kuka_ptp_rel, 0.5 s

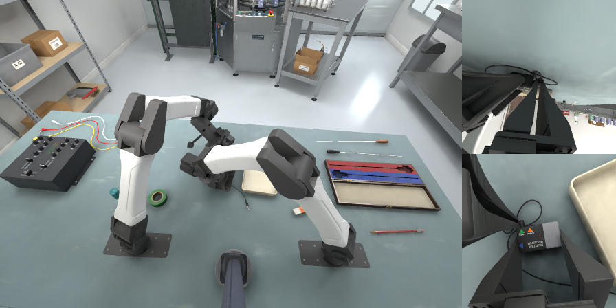R joints 65 42 85 52 126 -97, 370 38 17, 54 -23 -81, -34 -94 4, 60. L joints 22 36 84 59 46 -88, 412 62 17, -26 -65 -72, 93 -36 -2, 5. Camera -84 3 640, 63 3 -78, 5 -100 0

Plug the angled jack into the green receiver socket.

R: PTP_REL {A1 0.82, A2 -0.07, A3 -0.06, A4 0.43, A5 -0.35, A6 0.43}
R: GRIP(49.8)
L: PTP_REL {A1 -0.02, A2 -0.34, A3 0.44, A4 1.19, A5 0.44, A6 0.81}
L: GRIP(0.0)
